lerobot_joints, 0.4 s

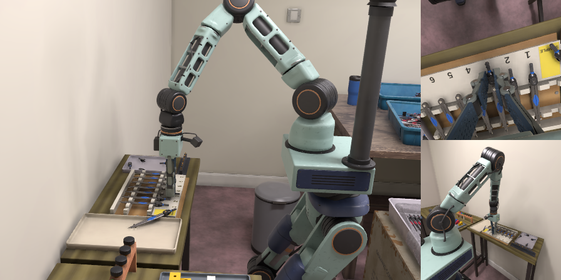R joints 30 42 40 119 -47 36 45, 446 25 843, 0 0 -100, 2 100 0, 13. Torso joints 367. Base. Camera 300 1355 1471, 2 -94 -33, -100 -3 4
{"j1.pos": 29.9, "j2.pos": 41.9, "j3.pos": 40.3, "j4.pos": 119.3, "j5.pos": -47.4, "j6.pos": 36.1, "j7.pos": 44.7, "grip.pos": 9, "t1.pos": 366.9, "forward.pos": 0.0, "left.pos": 0.0, "turn_left.pos": 0.0}

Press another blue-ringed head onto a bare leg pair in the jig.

{"j1.pos": 29.4, "j2.pos": 42.6, "j3.pos": 39.7, "j4.pos": 118.7, "j5.pos": -47.8, "j6.pos": 36.0, "j7.pos": 44.9, "grip.pos": 0, "t1.pos": 366.9, "forward.pos": -0.1, "left.pos": 0.0, "turn_left.pos": 0.0}
